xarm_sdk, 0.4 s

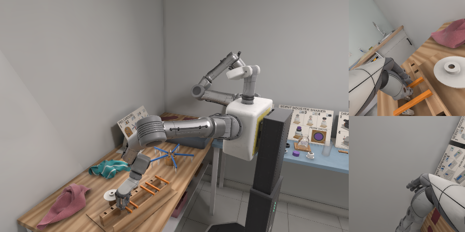R 440 -540 654, 95 -30 8, -24 -88 -42, 104, tips 9 -10 133, 25 112 135, 7 113 135, -11 113 131. L 400 610 80, 1 7 -100, -1 -100 -7, 5, tips 16 -38 135, 26 -60 136, 7 -60 136, -11 -44 72. Base. Camera -325 1138 893, 57 -74 -36, -79 -61 0
right.set_servo_cartesian([440.1, -540.4, 653.9, -79.4, -65.0, -117.0])
right.set_gripper_position(850)
right.move_thumb(8.8, -10.0, 133.1)
right.move_index(24.9, 112.3, 134.9)
right.move_middle(6.5, 112.7, 135.3)
right.move_ring(-11.4, 113.1, 131.3)
left.set_servo_cartesian([400.1, 610.2, 80.4, -175.8, -0.3, -0.5])
left.set_gripper_position(44)
left.move_thumb(16.5, -38.3, 135.0)
left.move_index(26.0, -59.9, 136.4)
left.move_middle(6.9, -60.1, 135.9)
left.move_ring(-10.7, -43.6, 71.5)
base.move(0.0, 0.0, 0.0)

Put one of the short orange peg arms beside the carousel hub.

right.set_servo_cartesian([440.2, -540.4, 653.8, -79.5, -65.0, -116.9])
right.move_thumb(8.8, -9.9, 133.1)
right.move_index(24.9, 112.2, 134.9)
left.set_servo_cartesian([400.4, 611.0, 84.2, -175.8, -0.3, -0.5])
left.set_gripper_position(4)
left.move_thumb(17.9, -52.9, 129.9)
left.move_index(24.4, -53.5, 133.8)
left.move_middle(5.8, -53.8, 132.9)
left.move_ring(-10.7, -43.6, 68.5)
